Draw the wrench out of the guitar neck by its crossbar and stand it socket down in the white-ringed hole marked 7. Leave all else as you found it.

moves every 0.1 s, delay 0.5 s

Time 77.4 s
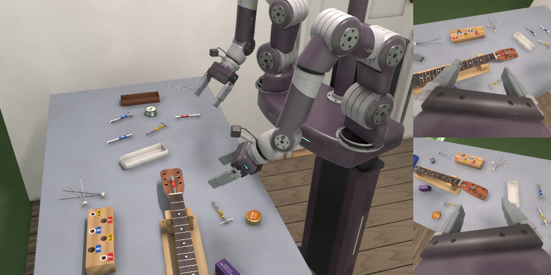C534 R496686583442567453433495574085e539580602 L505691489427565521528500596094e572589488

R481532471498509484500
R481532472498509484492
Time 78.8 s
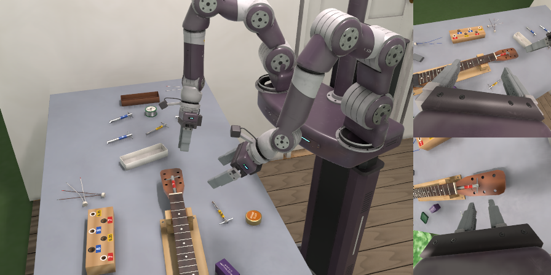C534 R477719554488591460482537591031e497599579 L505691489427565521528500596094e572589488

R501499500500500500500
hold
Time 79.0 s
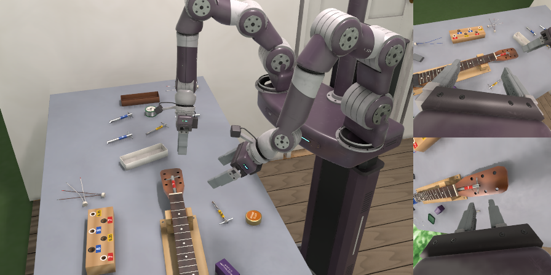C534 R476721553495591460491540591031e493601578 L505691489427565521528500596094e572589488

hold
hold
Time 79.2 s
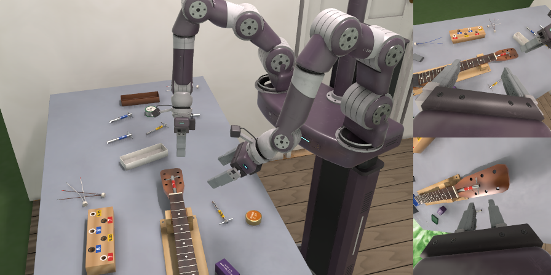C534 R476722552497591459495541591031e492602578 L505691489427565521528500596094e572589488

hold
hold
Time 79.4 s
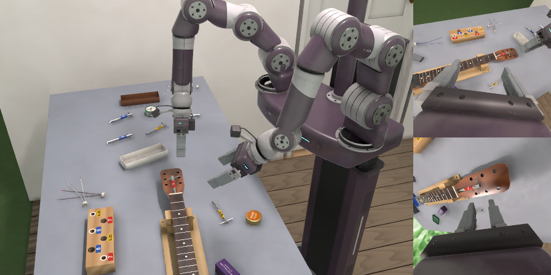C534 R476722552497591459495541591031e492602578 L505691489427565521528500596094e572589488

R502498500
hold
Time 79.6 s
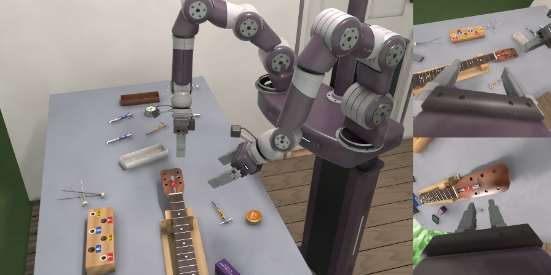C534 R475722552497591459495541591031e492602578 L505691489427565521528500596094e572589488

hold
R501500500500500500487
R501504497
R500509492500500500496
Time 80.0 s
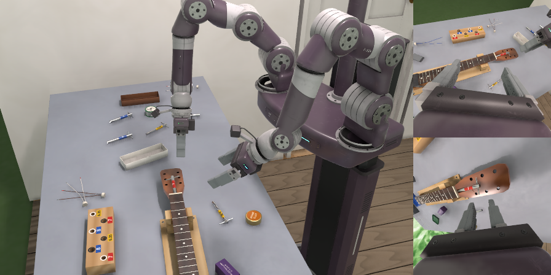C534 R476722552497591459495541591031e492602578 L505691489427565521528500596094e572589488

R499518487
R498524483
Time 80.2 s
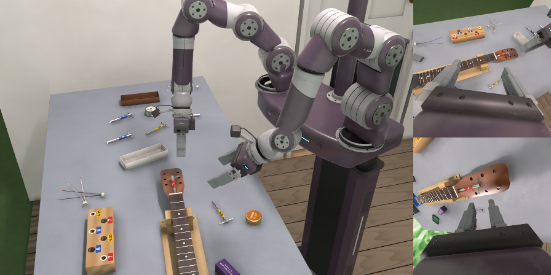C534 R476722552497591459495541591031e492602578 L505691489427565521528500596094e572589488

R498526484500500501500
R499523487
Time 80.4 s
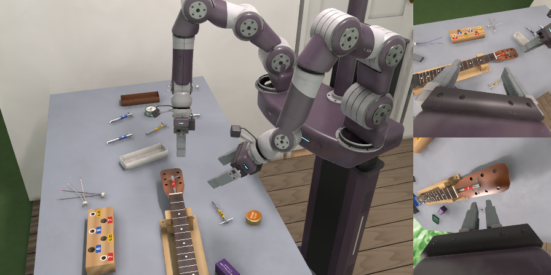C534 R476722552497591459495541591018e492602578 L505691489427565521528500596094e572589488

R500518491
R500513494
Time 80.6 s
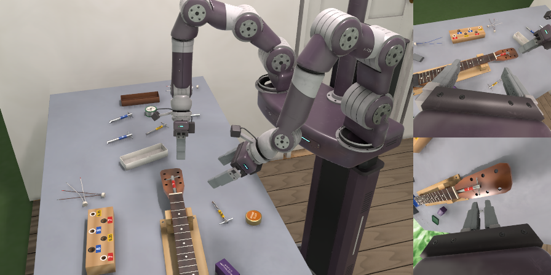C534 R475725550498591459495541591016e491604577 L505691489427565521528500596094e572589488

R501508496
R501504497
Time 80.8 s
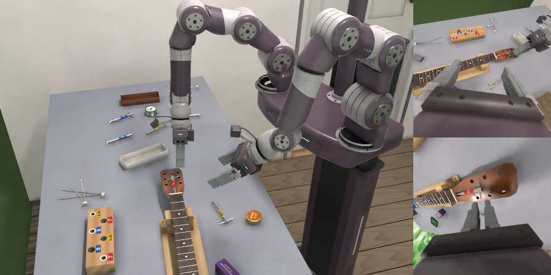C534 R475731546498591459495541591016e489609573 L505691489427565521528500596094e572589488

hold
R501500500
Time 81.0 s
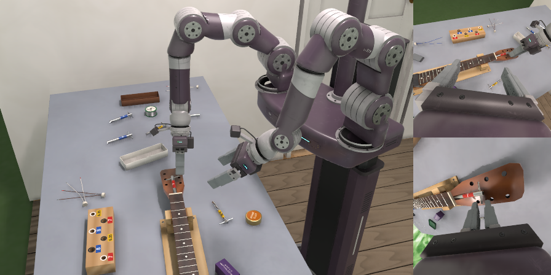C534 R474737543497591459495541591016e487616570 L505691489427565521528500596094e572589489

hold
R501499501500500500484
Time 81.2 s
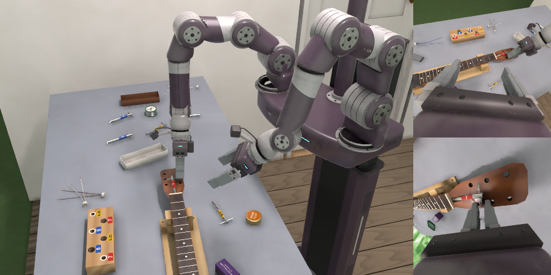C534 R474739542497591459495541591016e486618569 L505691489427565521528500596094e572589489

hold
R501499500
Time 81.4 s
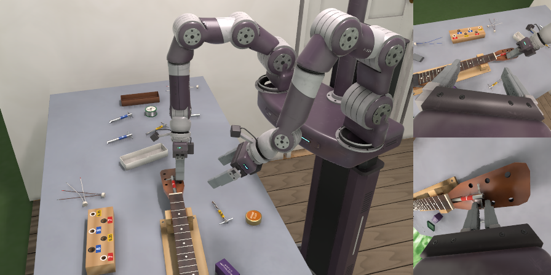C534 R474739542497591459495541591016e486618568 L505691489427565521528500596094e572589488

hold
hold
R501499500
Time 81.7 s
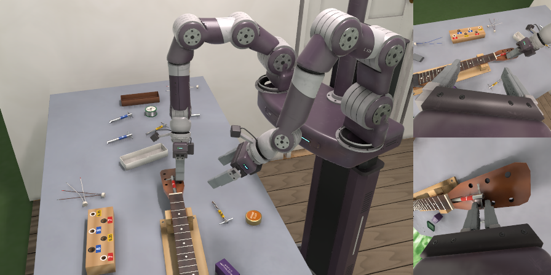C534 R474739542497591459495541591016e486618569 L505691489427565521528500596094e572589488

hold
hold
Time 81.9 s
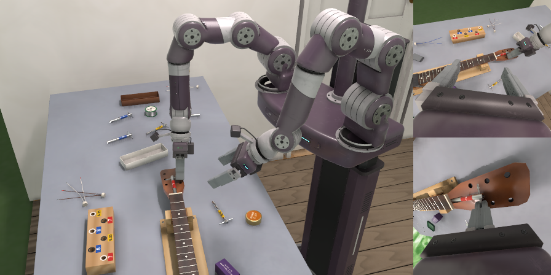C534 R474739542497591459495541591003e486618569 L505691489427565521528500596094e572589488

R501499502
R500499504
R500498508
R500498511
R499498513
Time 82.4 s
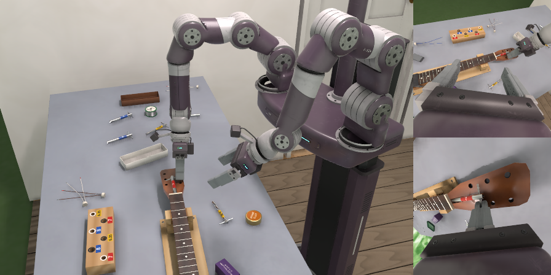C534 R474739542497591459495541591003e486618569 L505691489427565521528500596094e572589488

R499498513
R499498513
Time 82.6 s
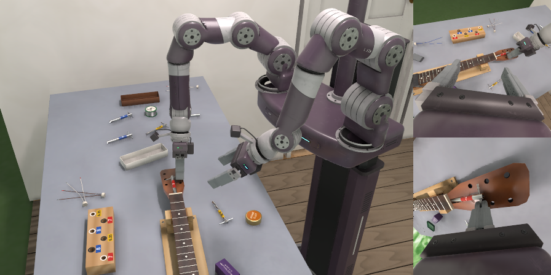C534 R474739542497591459495541591003e486618569 L505691489427565521528500596094e572589488

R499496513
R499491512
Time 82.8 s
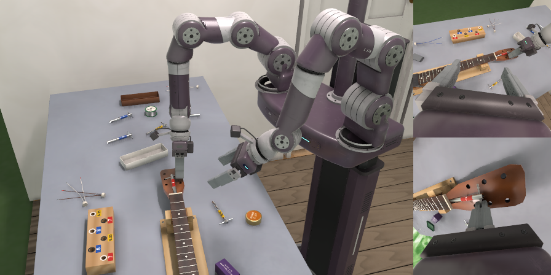C534 R474739545497591459495541591003e486618571 L505691489427565521528500596094e572589488

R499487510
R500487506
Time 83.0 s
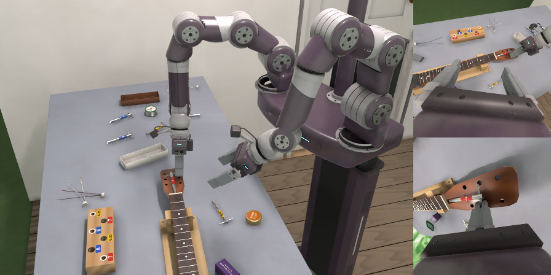C534 R473739547497591459495541591003e485618573 L505691489427565521528500596094e572589488

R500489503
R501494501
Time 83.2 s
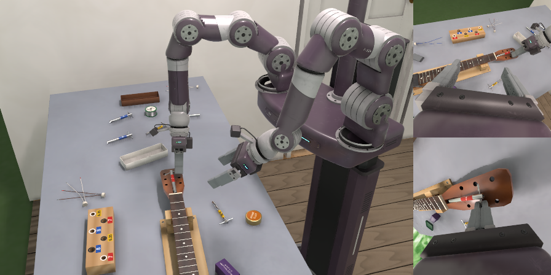C534 R473738551497591459495541591005e485617576 L505691489427565521528500596094e572589488

hold
hold
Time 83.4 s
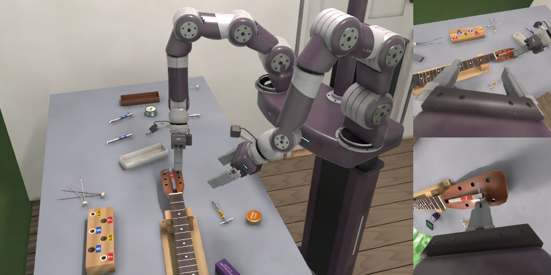C534 R472736553497591459495541591003e485615578 L505691489427565521528500596094e572589488

R498497496501498502500 L503500490500497500500
R496494492503496505500 L505500479500494500500
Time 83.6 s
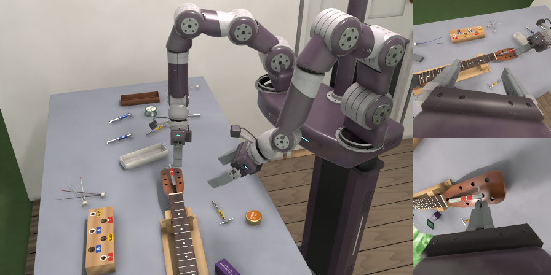C534 R472733554497591459495541591003e486613579 L505691489427565521528500596094e572589488

R492491485505493508500 L508499467500491500500
R488488480506491510500 L511499458500488500500
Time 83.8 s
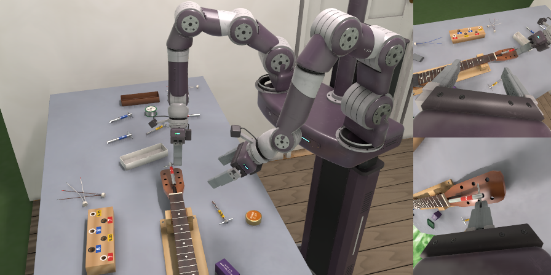C534 R472733554497591459495540591003e486612579 L505691489427565521528500596094e572589488

R485486477507489512500 L514499454500486500500
R485486476508488513500 L517499455500486500500
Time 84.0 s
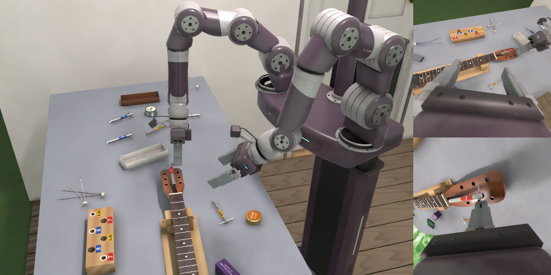C534 R472733554497591460494540591003e486612579 L505691489427565521527500596094e572589488

R485486476508488513500 L519499457499486500500
R485485476508489513500 L520500459499487500500
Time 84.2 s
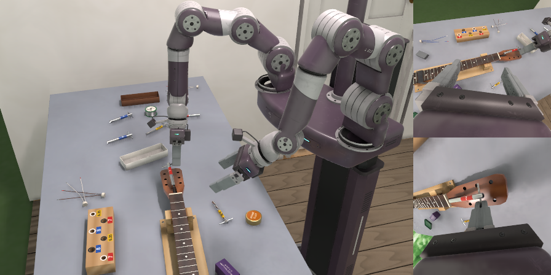C534 R471732551494592462489537592003e487611577 L506691483426565517522500597094e573590487

R483486476508489513500 L518500466499489500500
R483488476508488513500 L514499476500491500500
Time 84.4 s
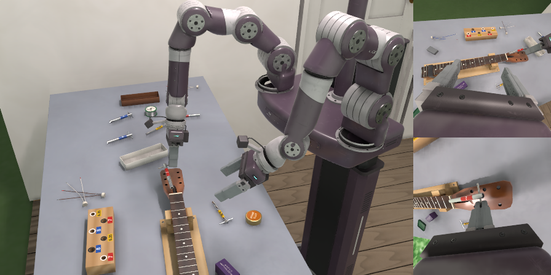C534 R467729547490593466479532593003e489609572 L509691474425565511513499599094e574590484

R483489475508488513500 L507499487
R484489476508488513500
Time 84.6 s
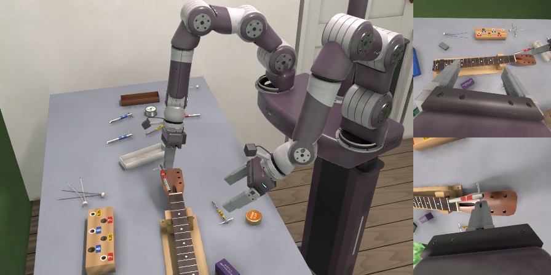C534 R464727541483594470468523592003e493607567 L513691464424565503503499600094e577589481

R484489476508488513500 L501499501
R484489475507488513500
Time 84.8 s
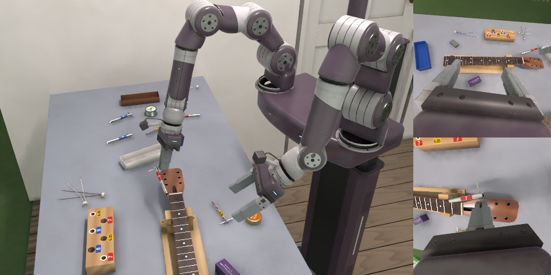C534 R460723535475594475457512589003e499606560 L518691455424564495493499600094e580590477

R483489475507488513500
R483489475508489514500
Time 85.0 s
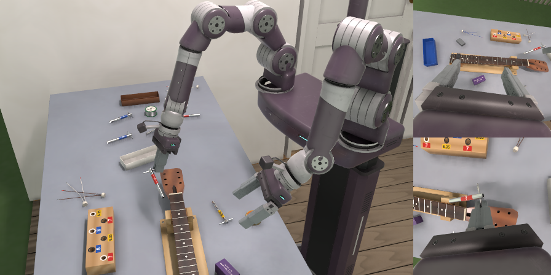C534 R456721529468592478448502585003e504607558 L519691451424564492489499599094e581590477

R483490475508489514500
R483492474508488514500e508522491 Le500500499
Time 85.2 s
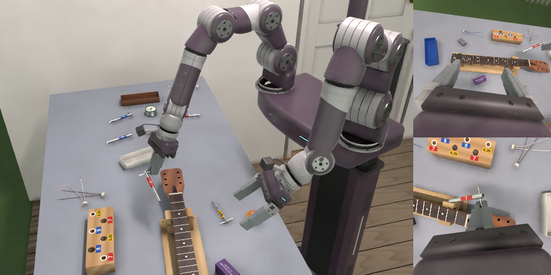C534 R452719523461590481441491580003e508610556 L519691451424565492489499599094e581590477

R483495473507488513500
R482498472507488513500
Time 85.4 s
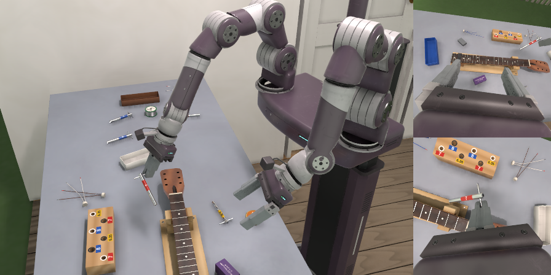C534 R449717518454587482435481574003e511613554 L520691451424565492489499599094e581590477

R481499471508487514500
R482500471508487514500
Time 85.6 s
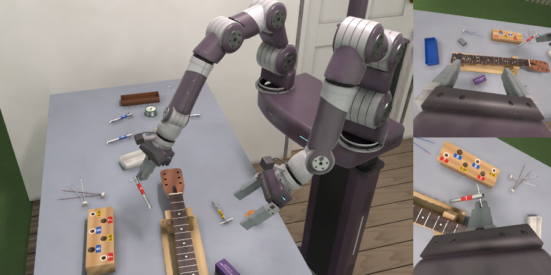C534 R445715512447583483432470567003e513617552 L519691451424565492488499599094e581590477

R482499471507488513500
R483499471507488513500
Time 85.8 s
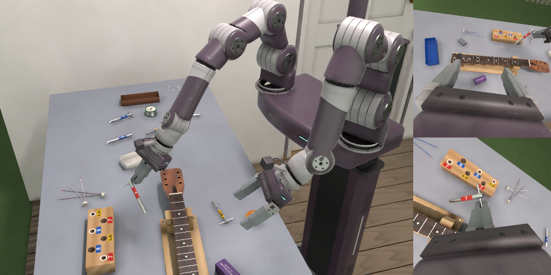C534 R443715508442580483430462560003e514619551 L519691451424565492488499599094e581590477

R483499472507488514500
R483500471507488514500
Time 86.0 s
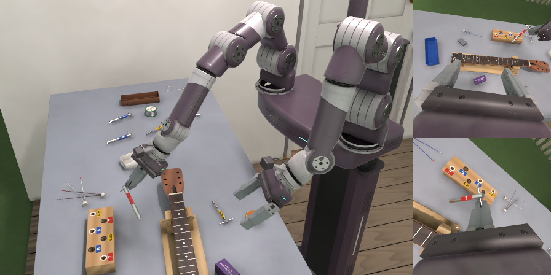C534 R439714502436575483429452552003e514624548 L519691451424565492488499599094e581590477

R483501472508488513500
R484503474508487513500
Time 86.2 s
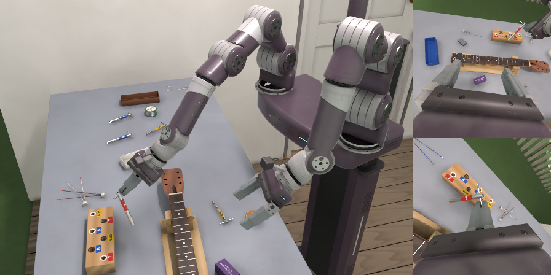C534 R434715493430568480430440540003e513632543 L519691451424565492488499599094e581590477

R487506478507488513500
R490509482506489512500
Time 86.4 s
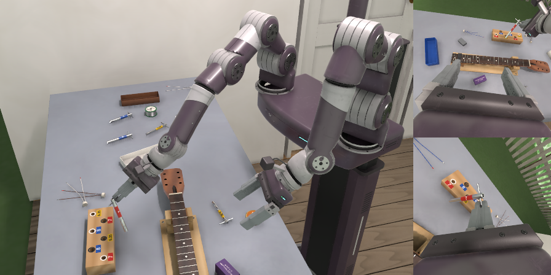C534 R430715487425562478434431530003e513638540 L519691451424565492488499599094e581590477

R494509489505491509500e496523497 Le499500498
R498507495503494506500e496513498 Le498500497
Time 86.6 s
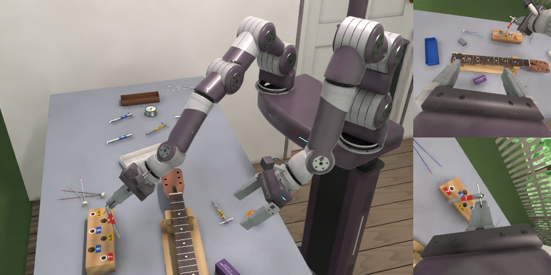C534 R428715482422558476438425523003e512641539 L520691451424565492488499599094e581590477

R500504499
R500502501500499501500
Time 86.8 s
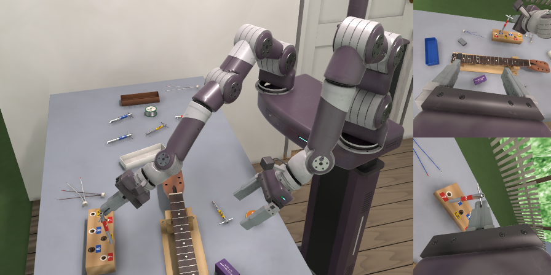C534 R424716475419550471445417510003e511650536 L519691451424565492488499599094e581590477

hold
hold
